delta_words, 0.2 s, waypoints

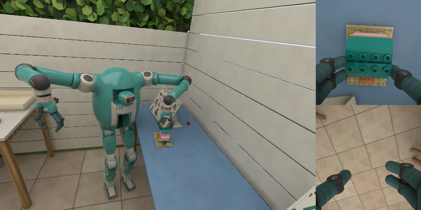R -489 494 687, 0 100 0, 100 0 -2, 50, tips 0 -34 145, 12 33 146, -12 33 146. L 121 689 1068, 1 100 0, -99 1 -17, 57, tips 0 37 145, 12 -37 146, -12 -37 146. Base. Camera 827, 4 42 90, 100 -9 0

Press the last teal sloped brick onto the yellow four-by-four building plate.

R right 0 open 1t500500500i500500500m500500500 L left 1 down 7 away 1 close 15t500471492i500524495m500524495 B500500500
